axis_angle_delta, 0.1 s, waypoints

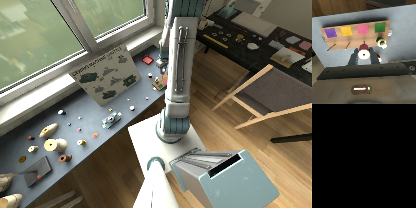R 498 -178 117, 1 0 -100, -29 96 -1, 31. Base. Camera -21 124 764, 39 -18 -91, -42 -91 0

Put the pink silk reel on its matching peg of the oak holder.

position: -0.1 0.0 -0.8; rotation: 0.85 0.53 0.01 0.5; gripper: 1.9
base: 0.0 0.0 0.1
